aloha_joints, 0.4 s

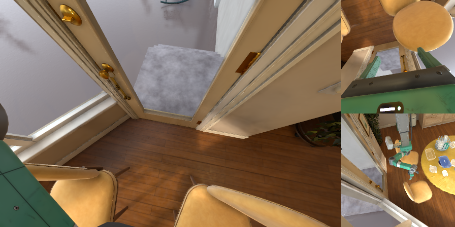R joints -40 111 -76 103 105 -112 145, 23 449 386, 28 0 -96, -1 100 0, 101. Torso joints 78. Base. Camera 255 11 616, 35 7 -93, 20 -98 0
[-0.696, 1.935, -1.319, 1.805, 1.827, -1.948, 2.530, 0.92, 0.078, 0.000, 0.000, 0.000]

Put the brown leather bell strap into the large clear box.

[-0.488, 1.947, -1.338, 1.833, 1.714, -1.952, 2.310, 0.92, 0.078, 0.000, 0.000, 0.000]
